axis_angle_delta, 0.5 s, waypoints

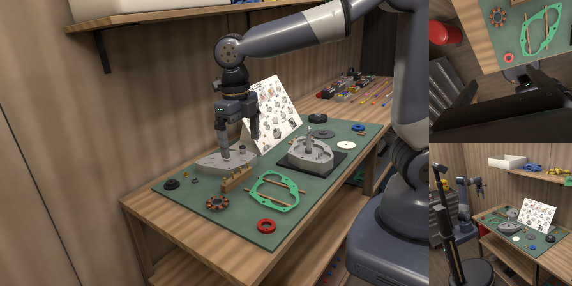R 414 202 292, 0 0 -100, 0 -100 0, 110. Base. Camera -2 691 581, 66 -63 -40, -73 -68 -13

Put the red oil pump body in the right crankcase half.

position: -3.1 -4.2 -19.5; rotation: -0.07 0.13 0.99 2.2; gripper: 7.4
base: 0.0 0.0 0.0
